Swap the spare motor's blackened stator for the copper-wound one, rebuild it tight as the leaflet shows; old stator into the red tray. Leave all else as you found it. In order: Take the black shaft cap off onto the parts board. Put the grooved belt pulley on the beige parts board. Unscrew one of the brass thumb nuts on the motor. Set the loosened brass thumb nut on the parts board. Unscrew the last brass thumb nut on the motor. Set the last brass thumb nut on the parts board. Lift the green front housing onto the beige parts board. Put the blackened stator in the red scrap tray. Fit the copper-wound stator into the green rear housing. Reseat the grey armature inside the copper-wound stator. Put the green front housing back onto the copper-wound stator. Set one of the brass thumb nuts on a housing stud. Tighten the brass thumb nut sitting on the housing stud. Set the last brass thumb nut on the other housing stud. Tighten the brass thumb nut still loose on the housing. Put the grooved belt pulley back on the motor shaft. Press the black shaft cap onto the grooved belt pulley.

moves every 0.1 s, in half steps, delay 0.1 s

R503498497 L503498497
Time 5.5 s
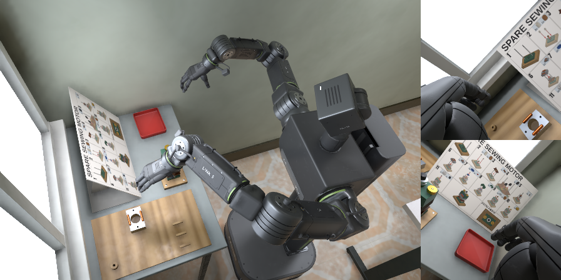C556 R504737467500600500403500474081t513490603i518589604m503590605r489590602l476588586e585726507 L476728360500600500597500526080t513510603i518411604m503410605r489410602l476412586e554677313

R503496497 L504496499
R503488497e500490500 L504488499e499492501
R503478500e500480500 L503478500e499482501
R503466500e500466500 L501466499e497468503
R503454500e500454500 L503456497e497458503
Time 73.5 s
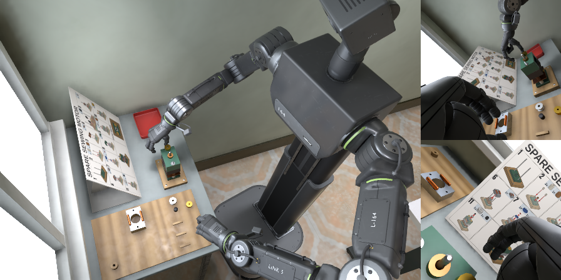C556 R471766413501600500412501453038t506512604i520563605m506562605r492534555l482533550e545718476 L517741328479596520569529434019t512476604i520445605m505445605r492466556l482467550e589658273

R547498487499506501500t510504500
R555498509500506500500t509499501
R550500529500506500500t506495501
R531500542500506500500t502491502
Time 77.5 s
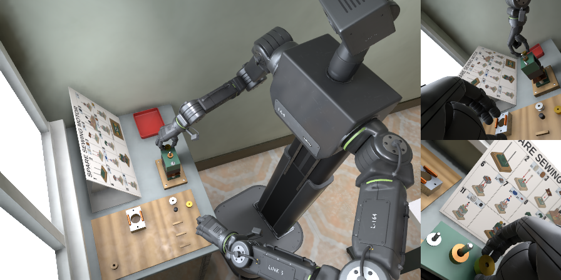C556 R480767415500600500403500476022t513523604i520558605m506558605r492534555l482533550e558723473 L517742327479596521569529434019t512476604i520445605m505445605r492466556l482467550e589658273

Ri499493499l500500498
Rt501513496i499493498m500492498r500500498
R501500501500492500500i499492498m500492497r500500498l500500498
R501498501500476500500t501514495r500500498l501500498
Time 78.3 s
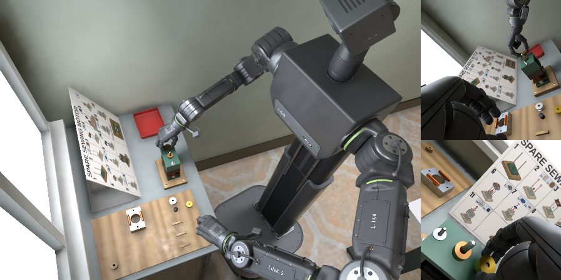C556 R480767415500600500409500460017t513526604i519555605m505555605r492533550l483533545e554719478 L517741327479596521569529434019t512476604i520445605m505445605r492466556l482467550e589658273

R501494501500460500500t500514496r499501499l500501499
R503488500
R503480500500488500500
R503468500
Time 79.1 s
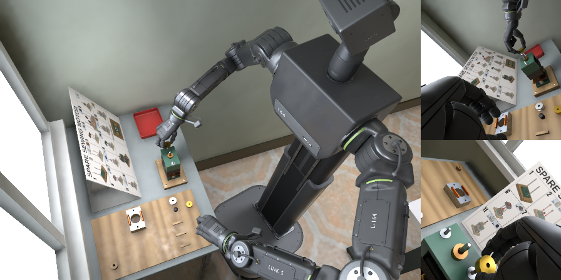C556 R480761415500600501422500438017t513525604i519555605m505555605r491535548l482535543e546710487 L517741327479596521569529434019t512476604i520445605m505445605r492466556l482467550e589658273

hold
hold
hold
R511496486499502501500
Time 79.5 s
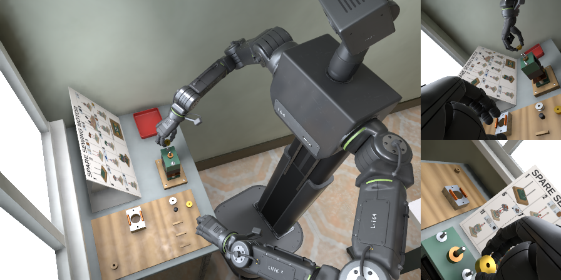C556 R480758415500600501421500438017t513525604i519555605m505555605r491535547l482536543e545709488 L517741327479596521569529434019t512476604i520445605m505445605r492466556l482467550e589658273

R521494470499504501500
R536492449500508500500
R546490430500510500500
R557490410500514500500
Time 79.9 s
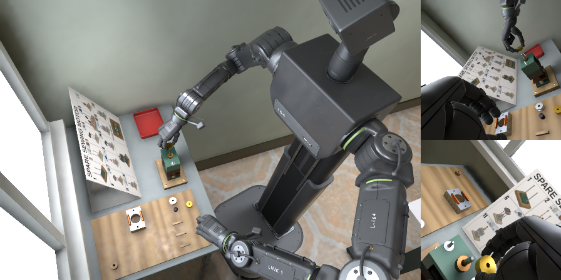C556 R483757410500600500420500440017t512525604i519555605m505555605r491535547l482536543e547712485 L517741328479596521569529434019t512476604i520445605m505445605r492466556l482467550e589658273

R566494399500516500500
R564510398499516499500
R559532406499516499500
R546564422499518501500
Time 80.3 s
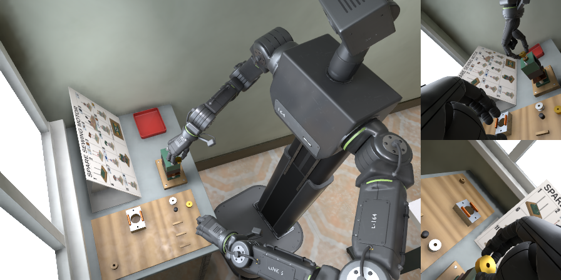C556 R494759392500600500414501449017t512525604i519555605m505555605r491535547l482536543e553725468 L517741327479596521569529434019t512476604i520445605m505445605r492466556l482467550e589658273

R535592439499518501500
R526614453499518501500e542524437
R521624462500516500500e532518442
R517626469500516500500e522514446
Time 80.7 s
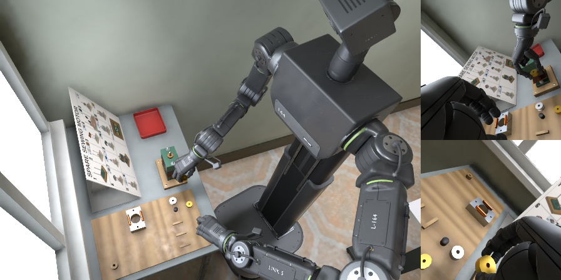C556 R498773383500600500410500457017t512525604i519555605m505555605r491535547l482536543e559729459 L517741327479596521569529434019t512476604i520445605m505445605r492466556l482467550e589658273

R514622474500514500500e501510456
R511606483e488508469
R507588493e479504482
R503566500e476502490
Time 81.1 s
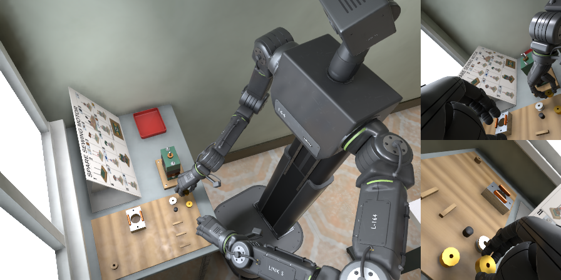C556 R500792379500600501407500463017t512525604i519555605m505555605r491535547l482536543e560731451 L517742327479596521569530434019t512476604i520445605m505445605r492466556l482467550e589658273

R501546504t501511497i500495499m500494498r500501500e476500496
R501526504t500504499i500498499m500498499e484500499
Rt500499500i500501500m500501500r500499500e490500499
Rt500499500m500501500r500499500
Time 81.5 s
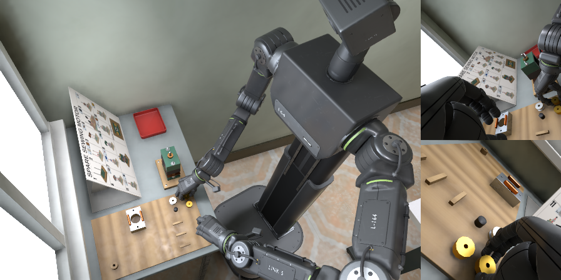C556 R500800379500600500407500463019t512524604i520556605m505556605r492536547l482536543e557731450 L517741327479596521569529434019t512476604i520445605m505445605r492466556l482467550e589658273

Rt500498500i500502500m500502500
Rt500498500i500503500m500502500
Rt500494500i500505500m500505500r500500501l500499501
Rr500500503l500498504
Rt500495500r500499503l500499503
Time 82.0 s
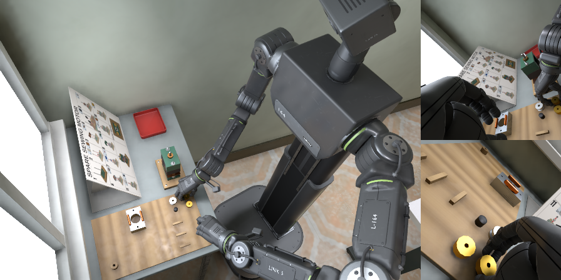C556 R500800379500600500407500464027t512520604i520560605m505560605r492535548l482535543e557731450 L517742327479596521569530434019t512476604i520445605m505445605r492466556l482467550e589658273

Rr500499505l501499504
Rl501499503
Rr500500503l501499503
Ri500501500r500500502
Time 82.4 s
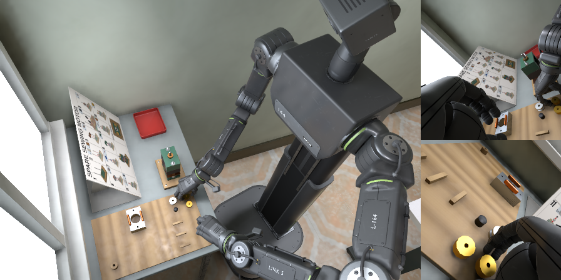C556 R500800379500600500407500464032t512517604i520561605m505562605r492534553l482533548e557731450 L517741327479596521569530434019t512476604i520445605m505445605r492466556l482467550e589658273

Rr500500502l500500501
Rl500500501
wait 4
R499500501
hold
hold
R499500501
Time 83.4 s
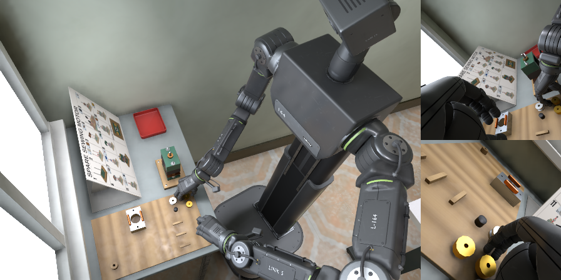C556 R500800379500600500407500464033t512517604i520562605m505562605r492534555l482533550e557731450 L517741327479596521569530434019t512476604i520445605m505445605r492466556l482467550e589658273

hold
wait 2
R501482501
R503464503t500496500i500503500m500504500
R500438506t500491500i500509500m500509500
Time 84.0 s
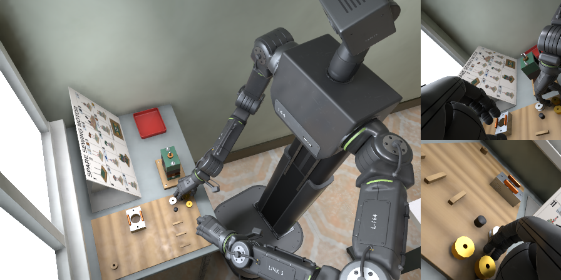C556 R500800379500600500407500463033t512517604i520562605m505562605r492534555l482533550e556731450 L517741327479596521569530434019t512476604i520445605m505445605r492466556l482467550e589658273

R497420511t500486500i500514500m500514500
R493398518t500486500i500514500m500514500
R490382527
R490372533e481486545
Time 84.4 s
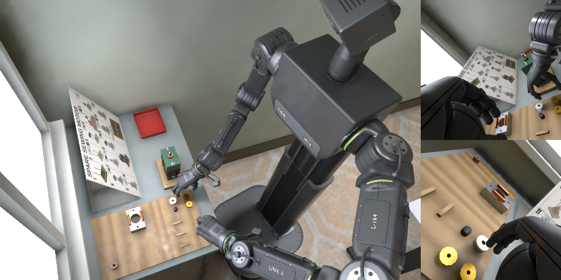C556 R499788380500600500407500464058t512504604i520575605m505575605r492534555l482533550e557730454 L517741327479596521569530434019t512476604i520445605m505445605r492466556l482467550e589658273

R488368535e473484541
R481380543e469482543
R474396553e468478544
R460426567e467472554
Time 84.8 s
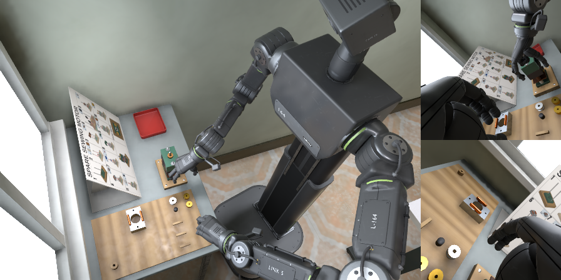C556 R497767386500600500407500464068t512499604i520579605m505580605r492534555l482533550e554727462 L517741327479596521569530434019t512476604i520445605m505445605r492466556l482467550e589658273

R448452581e467466563
R443478584e471462564
R444494580e476462558
R454502567e482468547
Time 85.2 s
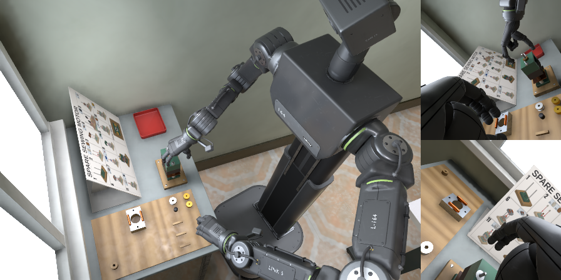C556 R489757397500600500407500463068t512499604i520579605m505580605r492534555l482533550e549722472 L517742327479596521569530434019t512476604i520445605m505445605r492466556l482467550e589658273

R465504550
R480504531
hold
hold
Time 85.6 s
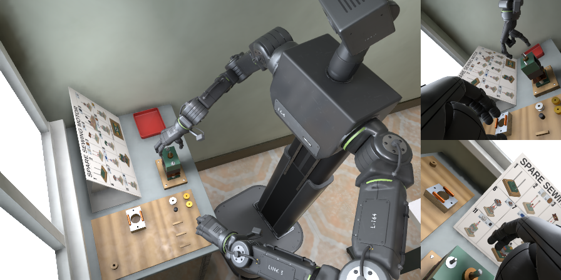C556 R483758407500600500407500463068t512499604i520579605m505580605r492534555l482533550e546717479 L517741328479596521569529434019t512476604i520445605m505445605r492466556l482467550e589658273

R501498501
hold
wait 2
R503516500
R504532499
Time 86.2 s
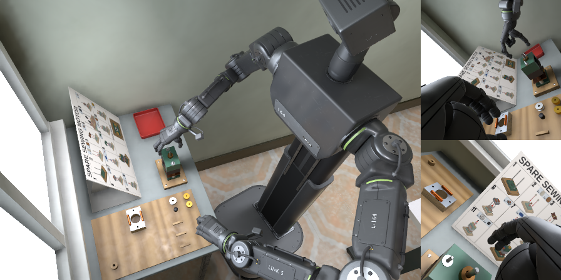C556 R482758407500600500407500464068t512499604i520579605m505580605r492534555l482533550e546717479 L517741327479596521569529434019t512476604i520445605m505445605r492466556l482467550e589658273

R504550499
R504560501
R504556501
R503544500t501504500i500496500m500497500
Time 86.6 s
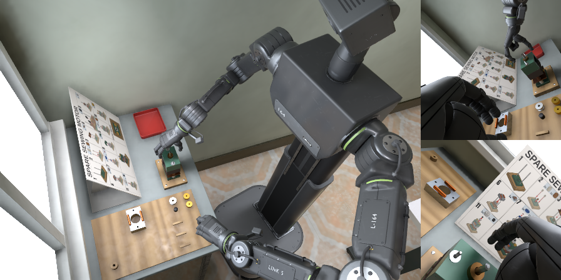C556 R483765407500600500407500464068t512499604i520579605m505580605r492534555l482533550e548719477 L517741327479596521569529434019t512476604i520445605m505445605r492466556l482467550e589658273

R503528500t501510500i500490500m500491500
Rt500503500i500498500m500498500
R501506501t500509500i500496500m500496500
Rt500515499i500493500m500494499r500500498l500500498
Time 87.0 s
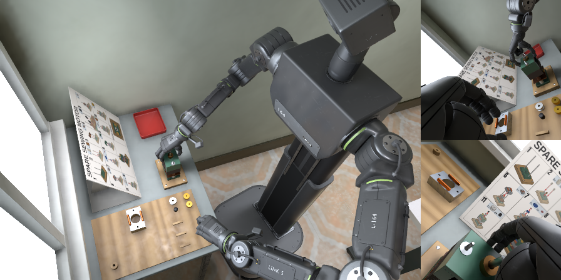C556 R483771407500600500407500464055t513506604i520573605m505574605r492534555l482533550e550720476 L517741327479596521569529434019t512476604i520445605m505445605r492466556l482467550e589658273

Rt501525497i499486500m500488499
Rm500489499r500500497l501500498
Rt502523496i499486499m500488498l501501498
Rr500500498
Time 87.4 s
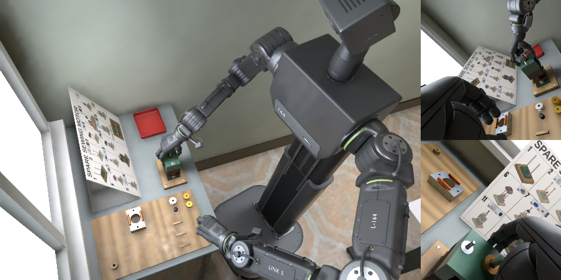C556 R483771407500600500407500464051t513509605i520572605m505572605r492534552l482533548e550720476 L517741327479596521569529434019t512476604i520445605m505445605r492466556l482467550e589658273

Rr500500498l500500498
R501496501r500500498l500500498
R501486501
R501472501t501524496r500500498l500500498
R503452500
R503436500
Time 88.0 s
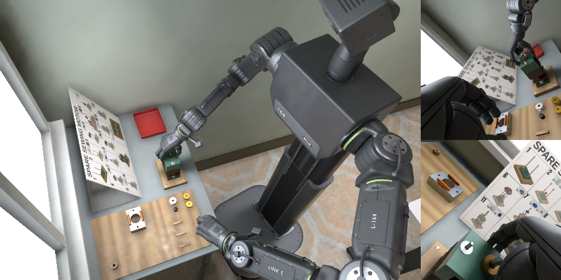C556 R483770407500600500407500464051t513509604i520572605m505572605r492533550l482534545e549719476 L517742327479596521569529434019t512476604i520445605m505445605r492466556l482467550e589658273

R503426500t502524496r500501499l500501499
R501424501
R501430501
R501442501
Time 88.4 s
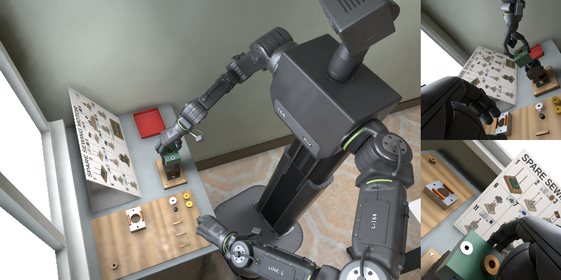C556 R483759407500600500407500464051t512509604i520572605m505572605r492534548l482534543e547718478 L517741327479596521569529434019t512476604i520445605m505445605r492466556l482467550e589658273

R503462500r499501499l500501499
hold
hold
R501496501
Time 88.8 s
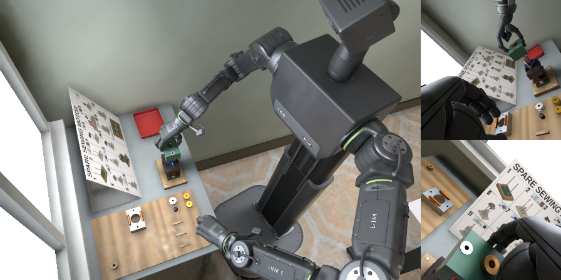C556 R483752407500600500407500464051t513509604i520572605m505572605r491535547l482535543e545717479 L517741327479596521569529434019t512476604i520445605m505445605r492466556l482467550e589658273

hold
hold
R501496490
R503494477
R502490460e480516466
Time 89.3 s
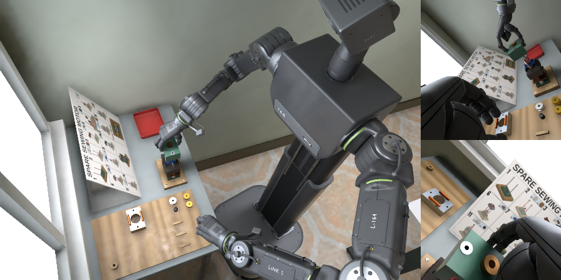C556 R483752407500600500407500464051t513509604i520572605m505572605r491535547l482535543e545717479 L517741328479596521569529434019t512476604i520445605m505445605r492466556l482467550e589658273

R505488446e477522455
R505484429e471528438
R505482412e423504450
R505484398497498500500e348450469
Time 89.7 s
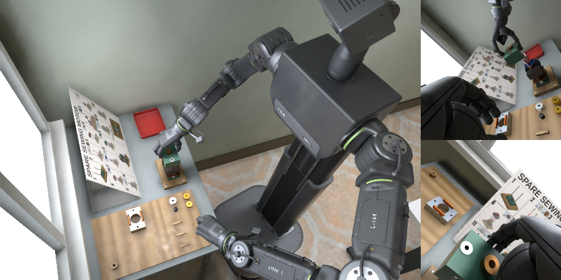C556 R483750397500600500407500464051t513509604i520572605m505572605r491535547l482535543e542720472 L517742327479596521569529434019t512476604i520445605m505445605r492466556l482467550e589658273

R501494400e307408473
R494516415500502500500e347424459
R487536431e417468441
R485558438e473508434
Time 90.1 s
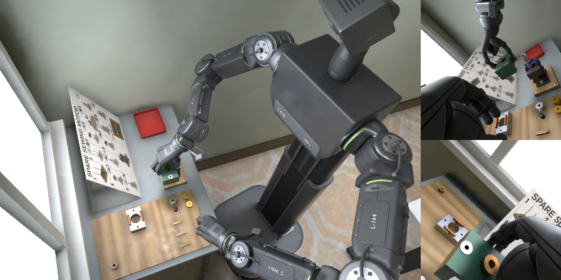C556 R482751379500600500407500464051t513509604i520572605m505572605r491535547l482535543e515711464 L517742327479596521569529434019t512476604i520445605m505445605r492466556l482467550e589658273

R482576441
R478596445
R474608446
R471612449
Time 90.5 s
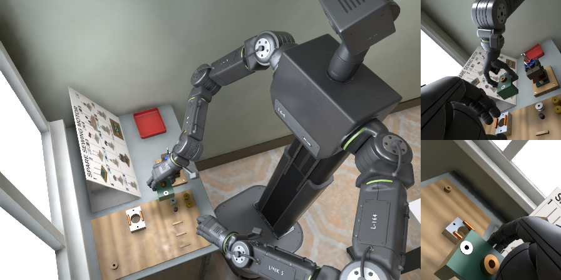C556 R478766370500600500407500464051t513509604i520572605m505572605r491535547l482535543e515715453 L517741327479596521569529434019t512476604i520445605m505445605r492466556l482467550e589658273

R473610454
R480600463
R487588473
R493574485e511510455
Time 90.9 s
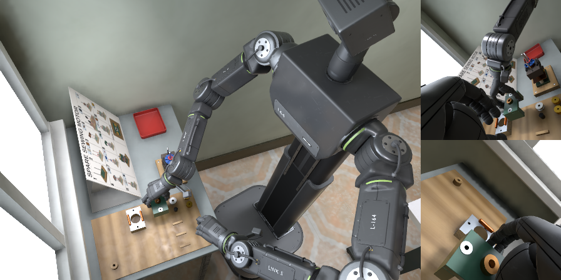C556 R474781363500600500407500464051t513509604i520572605m505572605r491535547l482535543e517719444 L517742327479596521569529434019t512476604i520445605m505445605r492466556l482467550e589658273

R497562494e507508465
R500548500
R501536501t502518498i499490499m500492499r500501500
Rt501506500i500497500m500497500
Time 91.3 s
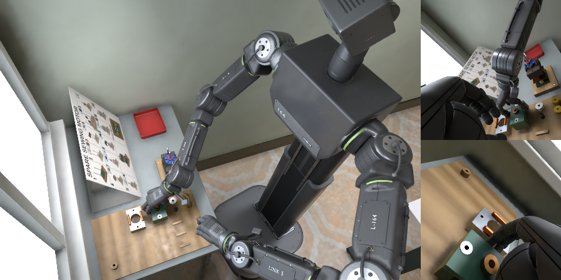C556 R473792361500600500407500464051t513508604i520572605m505572605r491535547l482535543e519721437 L517742327479596521569529434019t512476604i520445605m505445605r492466556l482467550e589658273

Rt500499500i500501500m500501500r500499500
Ri500501500m500501500r500499500
Rt500499500i500502500m500502500
Rt500498500i500502500m500502500
R501500501t500493500i500506500m500506500r500500501l500500501
